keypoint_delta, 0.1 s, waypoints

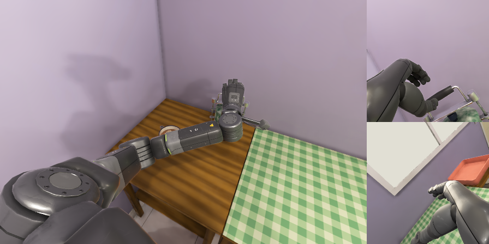R 535 216 -93, 2 26 97, 100 -5 -1, 96, tips 15 -12 123, 21 106 124, 4 106 125, -13 107 122, -28 104 102. L 208 378 579, 19 55 81, -13 83 -54, 41, tips 15 -20 124, 17 -76 125, 4 -76 125, -12 -77 121, -27 -73 110. Base. Head 38 42. Camera 1439, -1 67 74, 100 1 0

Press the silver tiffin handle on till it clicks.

R499500500501500500501499500 L485468434499507497501490507t500506501i504496500m501496500r500497500l500491500 B500500500 E499499
